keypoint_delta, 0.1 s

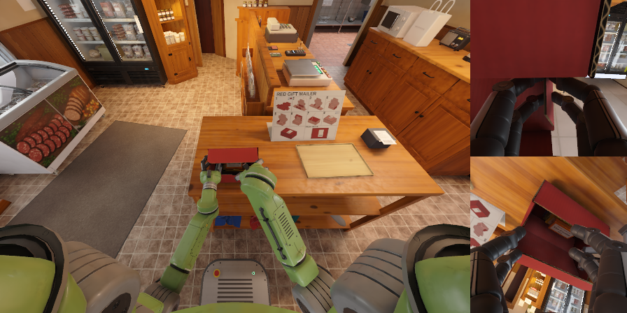R 63 554 353, 1 77 64, -81 38 -44, 59, tips 18 -38 146, 18 38 146, -18 38 147, -18 -49 146. L -113 615 475, -3 3 100, -100 3 -3, 0, tips 18 5 146, 18 -9 146, -18 -4 145, -18 10 147. Base. Head 0 52. Camera 1605, 0 78 62, 100 0 0

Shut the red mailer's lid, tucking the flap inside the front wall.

R483481515488511494504513472t500501500i500500500m500501500r500515500 L501503498501500501501500500t500483491i500522489m500516491r500477489 B500500500
